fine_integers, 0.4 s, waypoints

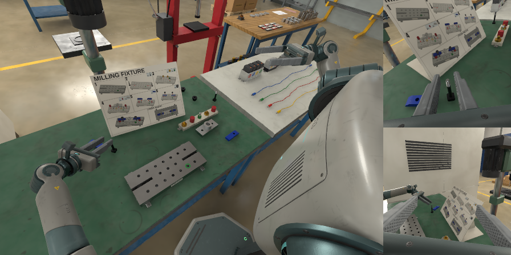R 316 -514 1285, 77 63 -12, 61 -78 -15, 128. L 717 39 966, 25 -86 -43, -96 -28 0, 30. Camera 220 255 1603, 29 -60 -75, -84 -54 10
31560,-51387,128531,-19411,-5351,-16398,12800,71707,3915,96568,17837,-13327,11194,3029

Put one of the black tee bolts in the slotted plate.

31584,-51392,128516,-19416,-5362,-16403,12800,72398,3679,96839,16491,-16957,8101,3631
